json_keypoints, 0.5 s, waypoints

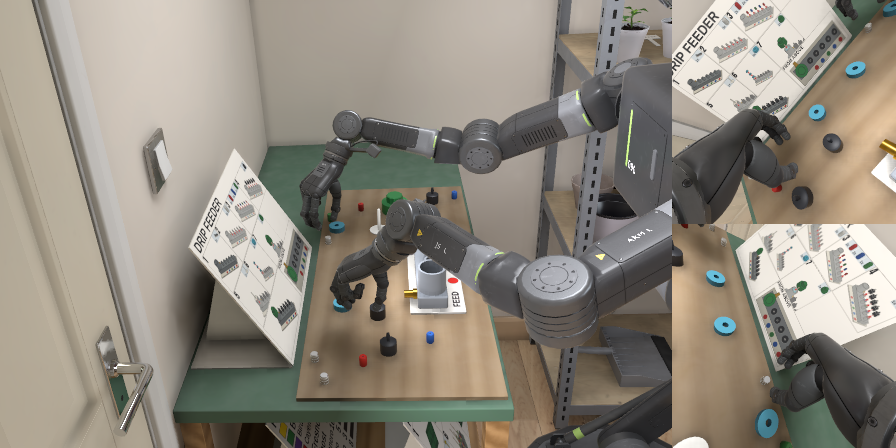R 657 -314 72, 0 1 -100, 74 67 1, 37, tips 15 21 124, 24 73 126, 7 73 125, -10 40 66, -21 39 60. L 576 42 87, 0 0 -100, -93 35 0, 37, tips 15 -21 124, 24 -73 125, 6 -73 126, -10 -40 66, -22 -39 59. Base. Camera 565 1095 843, 4 -87 -49, -100 -1 -7
{"right": {"points": [657.1, -315.1, 192.4, 636.2, -333.4, 72.3, 678.5, -295.1, 72.6], "thumb": [15.1, 20.7, 124.2], "index": [23.6, 72.6, 125.6], "middle": [6.7, 73.0, 125.3], "ring": [-9.7, 40.2, 66.3], "little": [-21.4, 39.1, 60.0]}, "left": {"points": [576.3, 42.2, 207.4, 549.1, 52.3, 87.5, 602.5, 32.0, 87.2], "thumb": [15.0, -21.0, 124.2], "index": [23.7, -73.1, 125.0], "middle": [6.1, -73.3, 125.5], "ring": [-9.6, -40.3, 65.5], "little": [-21.6, -39.4, 59.0]}, "base": [0.0, 0.0, 0.000]}

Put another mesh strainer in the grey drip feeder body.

{"right": {"points": [657.3, -314.7, 192.8, 636.2, -333.2, 72.6, 678.8, -294.7, 73.0], "thumb": [15.3, 20.4, 124.2], "index": [23.7, 72.2, 125.5], "middle": [6.3, 72.6, 125.3], "ring": [-10.2, 40.2, 66.3], "little": [-21.1, 39.5, 59.8]}, "left": {"points": [648.8, 169.7, 192.9, 621.7, 178.8, 72.9, 676.1, 161.4, 72.9], "thumb": [15.2, -20.3, 124.1], "index": [23.7, -73.2, 125.0], "middle": [6.1, -73.3, 125.6], "ring": [-9.6, -40.2, 65.2], "little": [-21.3, -39.4, 58.5]}, "base": [0.0, 0.2, 0.000]}
